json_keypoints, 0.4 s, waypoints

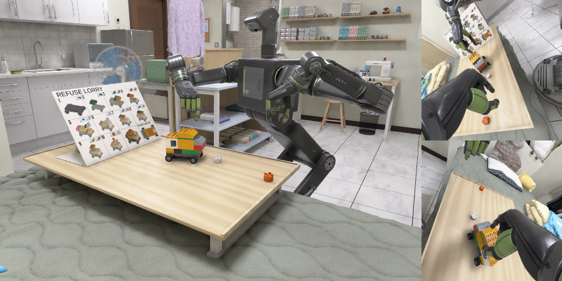R 470 129 275, 0 0 -100, -4 100 0, 30, tips 15 16 124, 15 78 126, 6 44 74, -10 40 66, -21 39 60. L 240 356 285, -1 0 -100, -64 76 1, 8, tips 15 -30 124, 15 -63 126, 6 -44 75, -10 -40 66, -22 -39 59. Base. Camera 948 1185 529, -45 -85 -29, -88 47 0
{"right": {"points": [470.5, 128.5, 395.3, 471.1, 103.8, 275.1, 469.3, 154.3, 275.4], "thumb": [15.0, 15.5, 124.3], "index": [15.4, 78.2, 125.7], "middle": [6.2, 43.8, 74.5], "ring": [-9.9, 40.4, 66.2], "little": [-21.3, 38.7, 59.8]}, "left": {"points": [240.7, 356.2, 404.9, 230.6, 367.1, 285.0, 248.8, 345.4, 284.9], "thumb": [14.9, -30.0, 124.4], "index": [15.2, -63.0, 125.6], "middle": [6.4, -43.6, 74.6], "ring": [-9.9, -40.2, 66.0], "little": [-21.7, -39.4, 59.2]}, "base": [0.0, 0.0, 0.000]}

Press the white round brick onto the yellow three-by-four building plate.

{"right": {"points": [471.2, 127.8, 394.7, 471.3, 102.8, 274.6, 469.5, 154.2, 274.9], "index": [15.5, 78.3, 125.6], "middle": [6.2, 43.7, 74.7], "ring": [-10.2, 40.4, 66.6], "little": [-20.6, 38.8, 59.4]}, "left": {"points": [240.8, 356.2, 404.9, 230.5, 367.1, 285.0, 248.8, 345.4, 284.9], "thumb": [14.8, -30.0, 124.0], "index": [14.7, -63.7, 125.5], "middle": [6.3, -44.0, 74.1], "ring": [-9.9, -40.2, 66.1], "little": [-21.2, -39.2, 58.3]}, "base": [-1.6, 0.6, 0.039]}
